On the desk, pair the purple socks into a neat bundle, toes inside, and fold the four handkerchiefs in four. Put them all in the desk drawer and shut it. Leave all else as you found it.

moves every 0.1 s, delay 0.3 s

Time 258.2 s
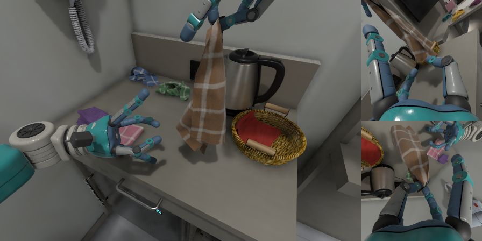C541 R514515321463587534432450553000t500494623i575500622m500508623r425500622e601461276 L487563314599501517517500401027t500521623i593500611m500480623r404500609e413548237 E513541

L508497497t500498500i503500497m500504499r498500499
L508498497t500501502i504500496m500497502r496500497
L508498497501500500500t500498499i504500497m500502499
L508498497t500501501i504500496m500497502
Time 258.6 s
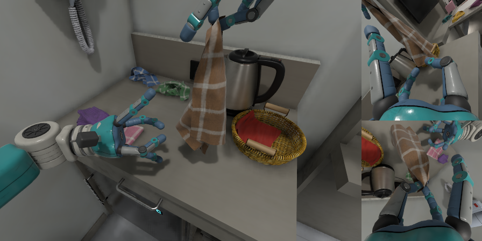C541 R514515321463587534432450553000t500494623i575500622m500508623r425500622e601461276 L490562314599500516516500401019t500517622i592500612m500485621r408500612e414548237 E513541

L508498497i503500497m500498501r499500499
L508498497t500501501i502500498
L508499496
L508499496
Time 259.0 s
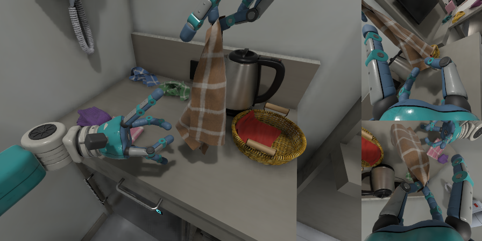C541 R514515321463587534432450553000t500494623i575500622m500508623r425500622e601461276 L493562313599500516516500401019t500517622i593500611m500485622r405500609e416548237 E513541

L508499496
L508499497
L507499498
L507498499
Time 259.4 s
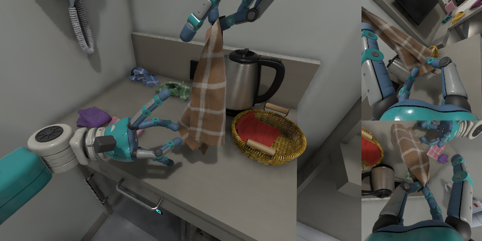C541 R514515321463587534432450553000t500494623i575500622m500508623r425500622e601461276 L497562311599500516516500401022t500518623i596500609m500483623r405500610e418549236 E513541

L506498500
L506499502
L505499503
L503499502
